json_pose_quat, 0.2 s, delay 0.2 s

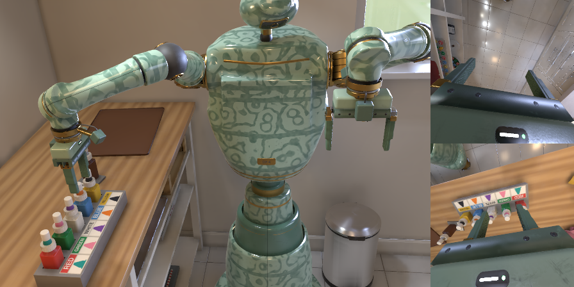R 542 -445 1137, 1 0 -100, 100 -1 1, 60. L 534 207 1240, 0 0 -100, 0 100 0, 110. Base. Camera 1427 38 1746, -86 -14 -49, -12 99 -6
{"right": {"position": [0.542, -0.445, 1.137], "rotation": [0.001, 0.711, 0.703, 0.003], "gripper": 0.060}, "left": {"position": [0.534, 0.207, 1.240], "rotation": [0.002, 0.000, -1.000, 0.000], "gripper": 0.110}, "base": [0.000, 0.000, 0.000]}

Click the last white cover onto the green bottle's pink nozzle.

{"done": true}
